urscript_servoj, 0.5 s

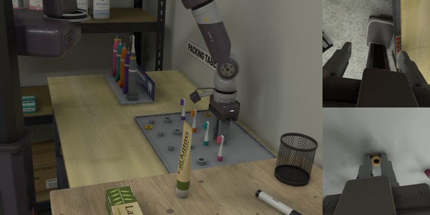R joints 98 71 19 62 1 28 -29, -1 -655 20, 1 -1 -100, -94 -35 0, 21. L joints -17 3 17 123 0 37 17, 334 103 327, 0 0 -100, 0 -100 0, 94. Torso joints 876. Base. Camera -1050 -503 549, 92 3 -39, 5 -100 5
servoj([1.7052, 1.2336, 0.3396, 1.0766, 0.0161, 0.4857, -0.5109]) # right
rq_move(199) # right
servoj([-0.2973, 0.0497, 0.3025, 2.1399, 0.0011, 0.6503, 0.2964]) # left
rq_move(0) # left
set_torso([0.876])
set_base([0.000, 0.000, 0.0000])

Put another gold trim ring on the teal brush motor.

servoj([1.6948, 1.0755, 0.3684, 1.1988, 0.0157, 0.4923, -0.5001]) # right
rq_move(254) # right
servoj([-0.2952, 0.0498, 0.3028, 2.1400, 0.0018, 0.6497, 0.2938]) # left
set_base([0.000, 0.000, 0.0003])
